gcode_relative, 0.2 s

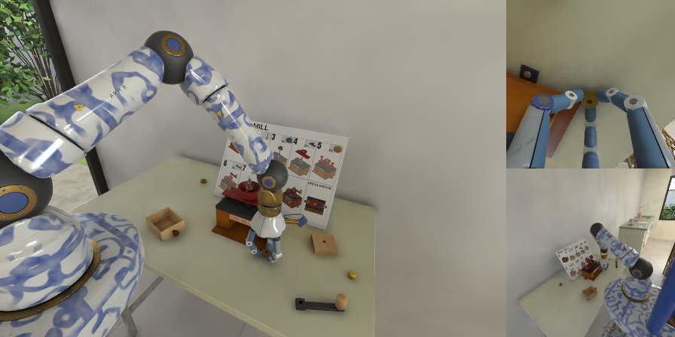R 432 -241 16, -1 0 -100, -100 -1 1, 21, tips 0 -20 146, 15 9 145, -15 8 145. Base. Camera 7 -428 530, 77 43 -47, 50 -86 3

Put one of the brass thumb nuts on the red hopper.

G91 G1 X1.3 Y-0.4 Z3.7 A0.0 B0.0 C0.0 S5.9
